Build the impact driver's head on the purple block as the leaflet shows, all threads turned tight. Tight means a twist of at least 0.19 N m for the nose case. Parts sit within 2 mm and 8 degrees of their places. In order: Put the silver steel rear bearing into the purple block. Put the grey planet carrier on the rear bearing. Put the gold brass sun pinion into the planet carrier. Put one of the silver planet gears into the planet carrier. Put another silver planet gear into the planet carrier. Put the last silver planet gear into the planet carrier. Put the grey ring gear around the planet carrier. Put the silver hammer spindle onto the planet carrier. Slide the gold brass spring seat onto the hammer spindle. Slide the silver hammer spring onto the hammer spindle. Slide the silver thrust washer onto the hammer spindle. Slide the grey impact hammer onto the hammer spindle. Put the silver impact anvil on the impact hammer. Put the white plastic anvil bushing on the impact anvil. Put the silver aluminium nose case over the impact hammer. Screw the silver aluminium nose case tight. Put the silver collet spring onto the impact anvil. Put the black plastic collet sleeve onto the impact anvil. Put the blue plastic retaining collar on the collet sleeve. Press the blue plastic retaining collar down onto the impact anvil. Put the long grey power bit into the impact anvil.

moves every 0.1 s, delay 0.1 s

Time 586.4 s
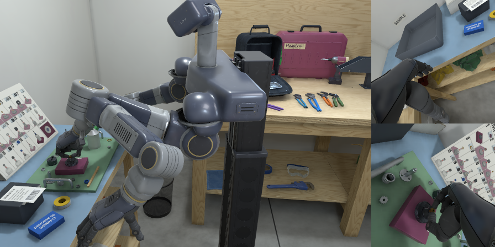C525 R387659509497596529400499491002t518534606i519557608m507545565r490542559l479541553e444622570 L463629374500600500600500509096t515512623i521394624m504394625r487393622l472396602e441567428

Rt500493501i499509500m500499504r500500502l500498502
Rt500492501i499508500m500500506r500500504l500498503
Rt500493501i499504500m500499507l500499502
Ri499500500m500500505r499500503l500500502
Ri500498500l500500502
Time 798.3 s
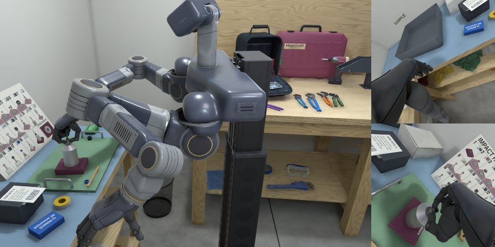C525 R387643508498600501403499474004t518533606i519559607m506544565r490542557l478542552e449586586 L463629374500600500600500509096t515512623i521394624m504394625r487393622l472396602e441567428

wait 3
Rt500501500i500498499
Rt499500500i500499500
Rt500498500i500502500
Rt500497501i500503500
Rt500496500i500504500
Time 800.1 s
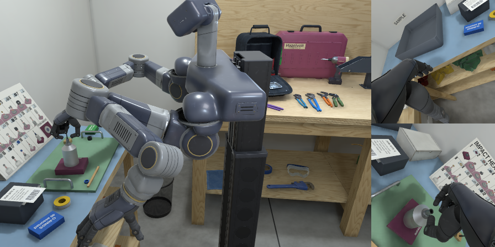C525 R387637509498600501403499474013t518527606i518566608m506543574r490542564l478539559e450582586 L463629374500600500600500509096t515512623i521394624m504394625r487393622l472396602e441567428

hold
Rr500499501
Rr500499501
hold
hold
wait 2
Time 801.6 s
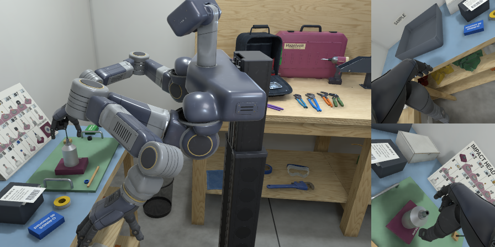C525 R387633509498600501403499474059t517497625i515599625m506543574r490540566l478539559e450581586 L463629374500600500600500509096t515512623i521394624m504394625r487393622l472396602e441567428

Rt498497499
hold
R501498502t500510501i500492501
R501494506501501500500t500515501i500489501
R501493513502502501500t500515501i500488501
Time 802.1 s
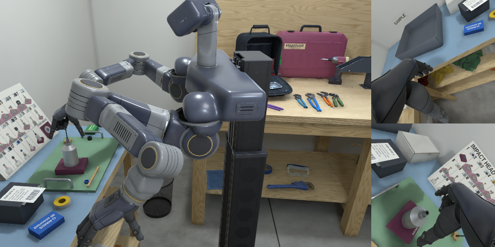C525 R387633509498600501403499474068t515490624i515604624m506543574r490540566l478539559e450581586 L463629374500600500600500509096t515512623i521394624m504394625r487393622l472396602e441567428

R501495521503503501500t500512500i500487500
R500498529504503501500t500513500i500486500e512504511
R500502536504504501500t500513500i500487500e515512514
R500506542505506500500t500512500i500487500
R500509545506506500500t500510500i500488500
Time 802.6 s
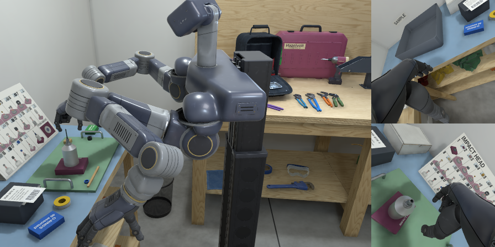C525 R387632522497600507402499480035t515513624i515582625m506543574r490540566l478539559e457582591 L463629374500600500600500509096t515512623i521394624m504394625r487393622l472396602e441567428

R499511545506506501500t500509500i500493500
R499514545506506501500t500502500i500496500e518502511
R500517544506505500500t500502500i500497500e517503510
R500520543506505500500t500501499e516506509
R499523540506506500500t500508498i500491498m500500498r500500498l501500499e512508507
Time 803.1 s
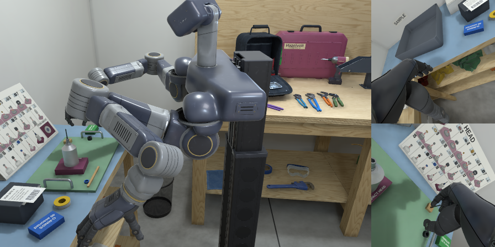C525 R385639548498598518400500491019t515522625i516571625m506543574r490540566l478539559e467584599 L463629374500600500600500509096t515512623i521394624m504394625r487393622l472396602e441566428

R499526536505505500500t500503500i500498500m500501500r500501500l501500500e510511506
R500527529504504500500t500508499i500493499m500500498r500500498l501500499e508513505
R500527520503503500500t500497501i500504501m500500501r500500501l500500501e503514502
R500523512e500512501
R501518506501501501500
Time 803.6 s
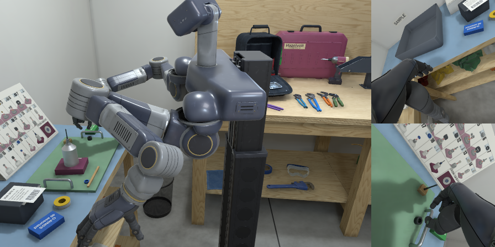C525 R384654566500596526400500499009t515529624i516564625m506543573r490540565l479539559e472591602 L463629375500600500600500509096t515512623i521394624m504394625r487393622l472396602e441567428

R501512502
hold
hold
Ri499500500
hold
hold
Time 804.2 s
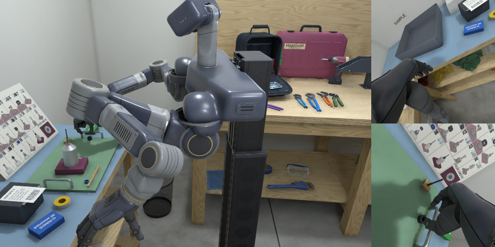C525 R384660568499596527400499500016t515525624i515569625m506543574r490540566l479539560e473594602 L463629375500600500600500509096t515512623i521394624m504394625r487393622l472396602e441567428

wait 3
R503502500
R505505502
R506507503
R507508503501500499500
R505509503
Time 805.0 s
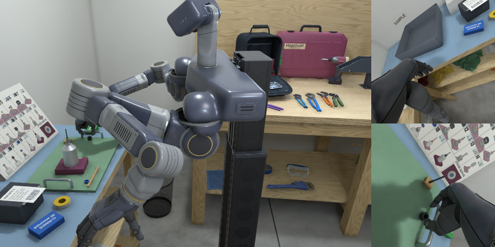C525 R386662569500596527400500500017t515525624i515569625m507543574r490540566l479539560e474595602 L463629375500600500600500509096t515512623i521394624m504394625r487393622l472396602e441567428

R502509503500500500500
R501508502
R501506502
R501504501
R501502500
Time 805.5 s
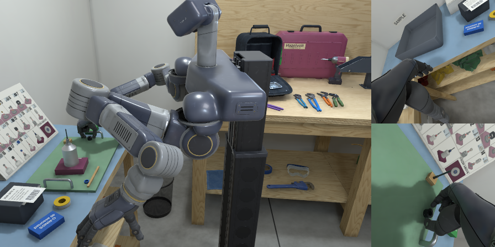C525 R386667571500596528400500500017t515525624i515569625m507543574r490540566l479539560e475598603 L463629375500600500600500509096t515512623i521394624m504394625r487393622l472396602e441567428

hold
hold
R501500500t500504500i500496500
R501501500t500505500i500495500
Rt500505500
Rt500504500i501495500
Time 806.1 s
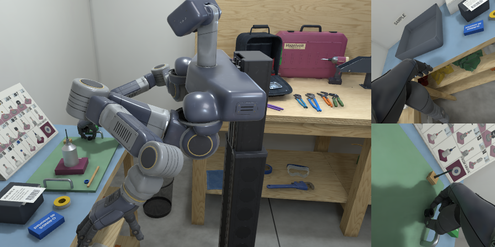C525 R386668571500596528400500500011t515528624i515565625m507543574r490540566l479539560e475599602 L463629375500600500600500509096t515512623i521394624m504394625r487393622l472396602e441567428

Rt500504500i501495500
Rt499500500i500499500
R501497499t500504499i500496499m500500499r500500499l500500499
R501494498t501507498i501494498m500500497r500500497l501500497
R501491497e498493500
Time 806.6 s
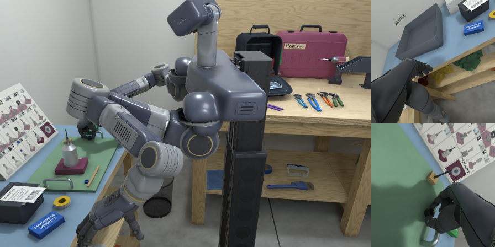C525 R386667571500596528400500500009t515530625i515563626m507543574r490540565l478539559e475599602 L463629375500600500600500509096t515512623i521394624m504394625r487393622l472396602e441567428

R501489496t501508498i501492498m500500497r500500497e496491499
R501486495m500500497r500500497l501500498
R501484495m500500497l500500498
R502483494m500500497r500500497l500500498
R502481495m500500497l500501498
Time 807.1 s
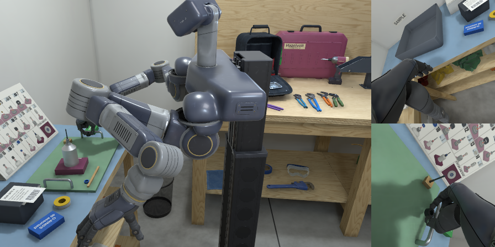C525 R387660569500596528400500500008t515530624i515562626m507544569r490540561l479539555e474595602 L463629375500600500600500509096t515512623i521394624m504394625r487393622l472396602e441567428

R501480495500499500500
R501479494501498500500m500500497r500501498l500501498e498486499
R501476489502497500500e494484497
R502473482502495500500e493482496
R502472473503492500500m500501499r500501499l500501499
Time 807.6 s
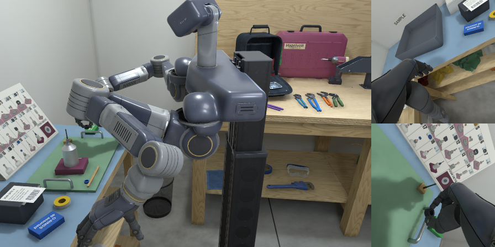C525 R387648564499596529400500496008t515530624i515562626m507544565r490541558l478540553e473588602 L462629375500600500600500509096t515512623i521394624m504394625r487393622l472396602e441567428

R502474467505489500500
R502476462506488501500
R503478459506488501500e479493488
R503481458506487501500e477500487
R503485458505486502500
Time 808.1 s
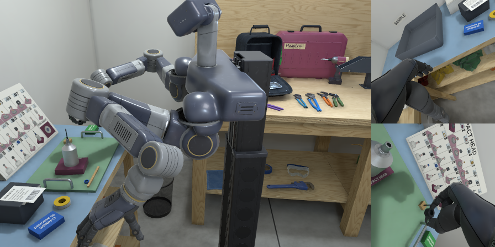C525 R388635545490592538403500475008t515530624i515562626m507545564r490542557l478541552e465580597 L463629374500600500600500509096t515512623i521394624m504394625r487393622l472396602e441567428

R503487457505486502500
R503488456506486502500e473506481
R503490457506487503500
R503493458505487503500
R503496462505488503500
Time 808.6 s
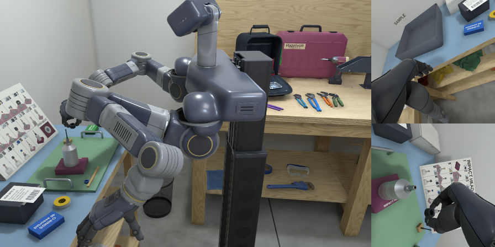C525 R389628521475587543413500450008t515531624i515562626m507545564r490542557l478541552e452581588 L463629374500600500600500509096t515512623i521394624m504394625r487393622l472396602e441567428

R503499466504489503500
R503503473503491502500e487497485
R502506480502493502500
R502507489501496501500
R502508497
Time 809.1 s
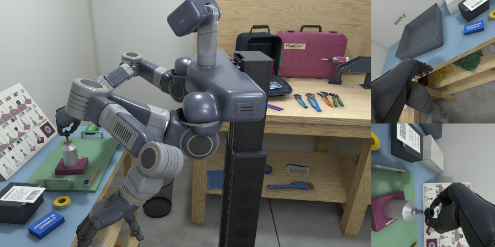C525 R389630506464583543423500436008t515531624i515562626m507545564r490542557l478541552e444580578 L463629374500600500600500509096t515512623i521394624m504394625r487393622l472396602e441567428

R501505500
hold
hold
R501500501
R500502502500500499500
R500503502
